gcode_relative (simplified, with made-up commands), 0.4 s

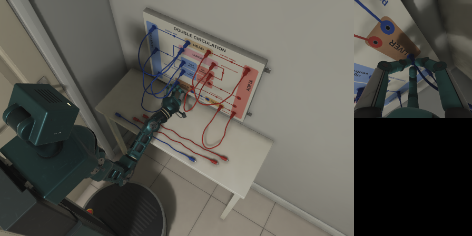R 641 101 130, 86 50 -12, -51 81 -30, 10, tips 0 -13 151, 12 7 151, -12 7 151. Base. Camera 30 -455 1262, 37 33 -87, 64 -76 -2

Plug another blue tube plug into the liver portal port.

G91 G1 X-3.0 Y-9.5 Z3.5 A0.0 B0.0 C0.0 S28.3
M100 (thumb) 0.0 -2.3 0.4
M100 (index) 3.1 1.8 0.6
M100 (middle) -3.0 1.8 0.6
